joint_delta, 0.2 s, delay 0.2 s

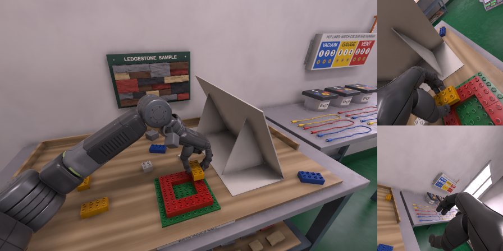R joints 144 70 -79 117 66 -98 55, 450 -368 360, 49 -18 -85, 80 -30 52, 51, tips 15 14 124, 24 79 125, 7 80 125, -10 40 66, -21 39 60. L joints 90 21 -60 85 85 -78 -11, 554 -4 77, 0 0 -100, -35 94 0, 27, tips 16 -23 124, 24 -64 126, 6 -65 125, -10 -43 56, -22 -42 50. Torso joints 179. Base. Camera 175 2 427, 88 4 -48, 4 -100 -1

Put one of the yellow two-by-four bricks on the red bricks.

R500500500500500500500501t500500500i499500500m500501500r500500499l501500500 L499499499494500500501486t502482496i499510497m500507497r500500500l500500500 B500500500
